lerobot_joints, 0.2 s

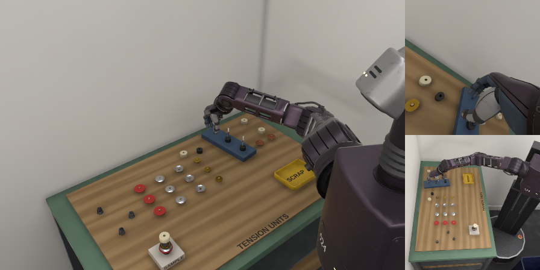R joints -41 56 56 84 40 -68 41, 229 -686 104, 0 0 -100, 33 -94 0, 30, tips 12 18 104, 20 61 105, 6 61 105, -8 34 55, -18 33 50. Torso joints 729. Base. Camera 377 370 837, -9 -81 -58, -99 12 -2
{"j1.pos": -40.5, "j2.pos": 56.1, "j3.pos": 56.2, "j4.pos": 84.3, "j5.pos": 40.2, "j6.pos": -67.8, "j7.pos": 40.8, "grip.pos": 38, "thumb_x.pos": 12.3, "thumb_y.pos": 17.7, "thumb_z.pos": 104.4, "index_x.pos": 20.4, "index_y.pos": 60.6, "index_z.pos": 105.1, "middle_x.pos": 5.5, "middle_y.pos": 60.7, "middle_z.pos": 104.6, "ring_x.pos": -8.0, "ring_y.pos": 33.8, "ring_z.pos": 55.1, "little_x.pos": -17.8, "little_y.pos": 32.8, "little_z.pos": 50.0, "t1.pos": 729.5, "forward.pos": 0.0, "left.pos": 0.0, "turn_left.pos": 0.0}

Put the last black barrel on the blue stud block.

{"j1.pos": -34.6, "j2.pos": 58.8, "j3.pos": 45.4, "j4.pos": 80.1, "j5.pos": 40.5, "j6.pos": -62.2, "j7.pos": 41.1, "grip.pos": 38, "thumb_x.pos": 12.1, "thumb_y.pos": 17.8, "thumb_z.pos": 104.4, "index_x.pos": 20.3, "index_y.pos": 60.6, "index_z.pos": 105.1, "middle_x.pos": 5.5, "middle_y.pos": 60.6, "middle_z.pos": 104.6, "ring_x.pos": -8.1, "ring_y.pos": 33.5, "ring_z.pos": 54.9, "little_x.pos": -17.5, "little_y.pos": 32.6, "little_z.pos": 50.5, "t1.pos": 729.5, "forward.pos": -0.1, "left.pos": -0.1, "turn_left.pos": 0.0}
